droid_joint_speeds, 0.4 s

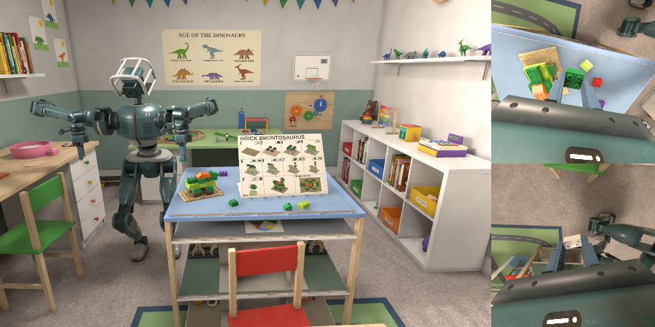R joints 133 64 -123 132 -73 84 -41, 327 -248 131, 1 -1 -100, -97 -22 0, 30. L joints 120 47 -117 80 -69 90 115, 520 315 172, -2 -1 -100, -100 6 1, 30. Torso joints 258. Base. Camera 1921 495 584, -95 8 -31, 9 100 0

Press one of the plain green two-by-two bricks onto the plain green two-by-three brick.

[0.00, 0.00, 0.00, 0.00, 0.00, 0.00, 0.00, 1.00, -0.49, -0.59, 0.01, -1.42, 0.09, 0.01, 0.01, 1.00, 0.000, 0.000, 0.000, 0.000]
